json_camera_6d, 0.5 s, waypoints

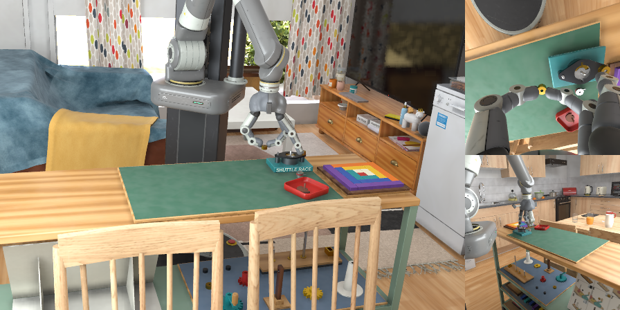R 100 -29 1723, -5 94 35, 100 5 1, 10, tips 0 -18 158, 30 106 171, 0 15 160, -30 107 170. Base. Camera 1494, 6 -94 -35
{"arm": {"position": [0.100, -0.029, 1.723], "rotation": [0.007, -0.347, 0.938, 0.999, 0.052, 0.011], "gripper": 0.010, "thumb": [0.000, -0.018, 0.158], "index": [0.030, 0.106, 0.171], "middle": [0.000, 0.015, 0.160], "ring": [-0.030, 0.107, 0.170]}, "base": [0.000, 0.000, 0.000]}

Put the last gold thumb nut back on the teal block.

{"arm": {"position": [0.125, -0.032, 1.731], "rotation": [-0.845, -0.233, 0.481, 0.532, -0.266, 0.804], "gripper": 0.000, "thumb": [0.000, -0.015, 0.156], "index": [0.030, 0.105, 0.171], "middle": [0.000, 0.011, 0.158], "ring": [-0.030, 0.106, 0.170]}, "base": [0.000, 0.000, 0.000]}
